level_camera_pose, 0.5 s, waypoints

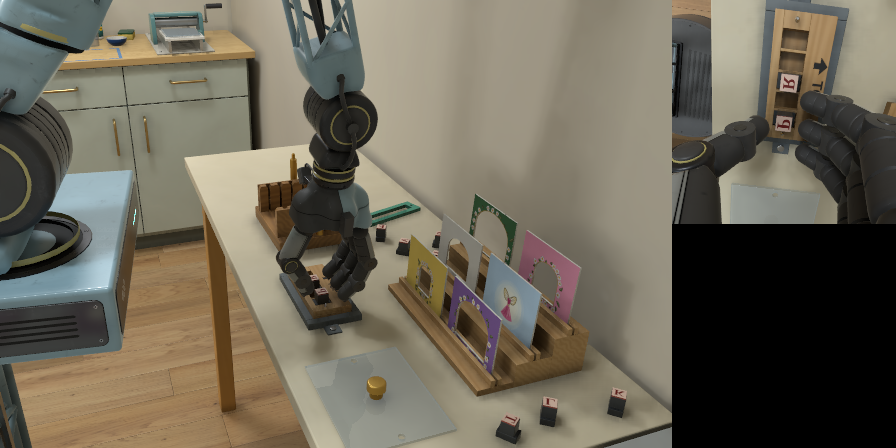R -17 514 881, -8 99 12, 91 3 41, 29, tips 0 -27 176, 30 24 178, 0 25 178, -30 24 178. Camera 1378, 0 43 90, 100 -1 0
R496628470492599512591503541029t500500500i500500500m500500500r500500500

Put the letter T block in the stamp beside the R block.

R507620451489599506567503574028i500499500
